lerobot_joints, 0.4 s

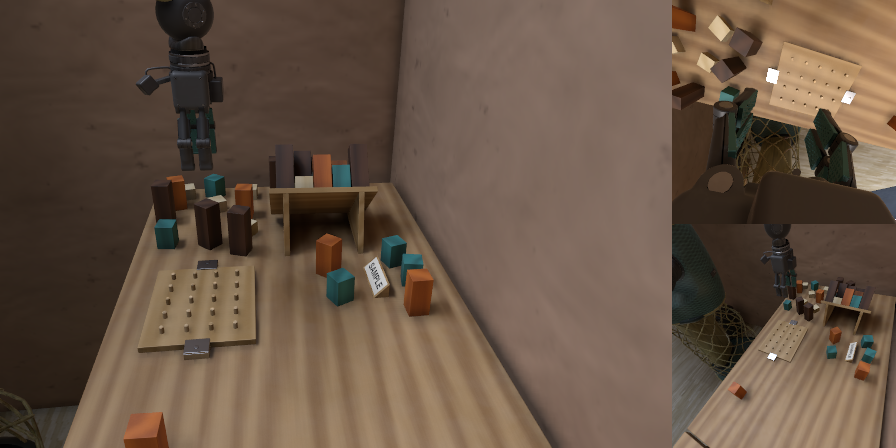R joints 158 1 0 120 -2 -38 28, 623 -226 266, 0 0 -100, -45 -89 0, 72. Torso joints 655. Base. Camera 335 -1075 591, 50 73 -47, 83 -55 3
{"j1.pos": 158.2, "j2.pos": 0.9, "j3.pos": 0.2, "j4.pos": 120.0, "j5.pos": -1.7, "j6.pos": -38.2, "j7.pos": 27.7, "grip.pos": 64, "t1.pos": 654.6, "forward.pos": 0.0, "left.pos": 0.0, "turn_left.pos": 0.0}

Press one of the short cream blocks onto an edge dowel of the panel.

{"j1.pos": 150.4, "j2.pos": -4.3, "j3.pos": 5.4, "j4.pos": 112.6, "j5.pos": 2.2, "j6.pos": -36.9, "j7.pos": 32.1, "grip.pos": 55, "t1.pos": 654.6, "forward.pos": 0.1, "left.pos": 0.0, "turn_left.pos": 0.0}
